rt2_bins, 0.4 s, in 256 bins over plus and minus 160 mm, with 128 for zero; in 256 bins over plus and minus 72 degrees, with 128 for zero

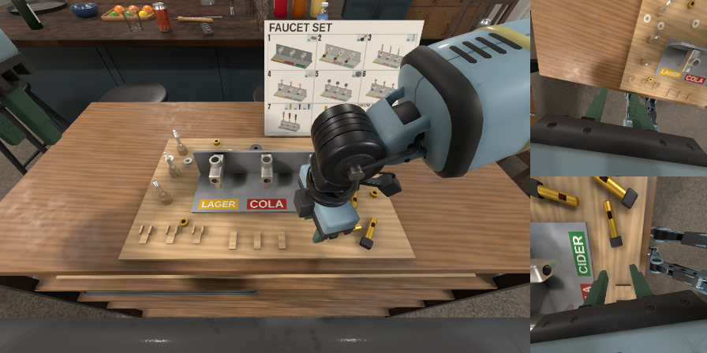R 366 -94 64, 1 -1 -100, -98 -22 0, 39. L 408 316 253, 0 0 -100, 0 -100 0, 40. Base. Head 0 51. Camera 185 0 438, 63 0 -78, 0 -100 0

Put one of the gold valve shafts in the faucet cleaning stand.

0 130 103 128 129 128 129 165 128 128 128 128 128 128 162 128 128 128 128 128
